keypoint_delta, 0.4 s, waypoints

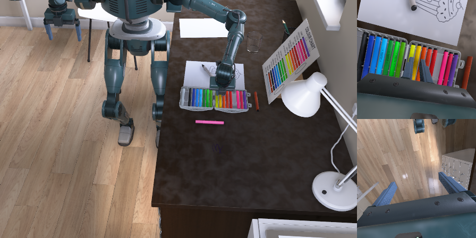R -467 873 1385, -1 100 1, 100 1 -6, 110. L 202 1150 1357, 3 90 43, 100 0 -7, 17. Base. Camera 1937, 0 70 72, 100 -1 0

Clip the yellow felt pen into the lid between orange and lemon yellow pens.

R500500500 L501494505 B500500500
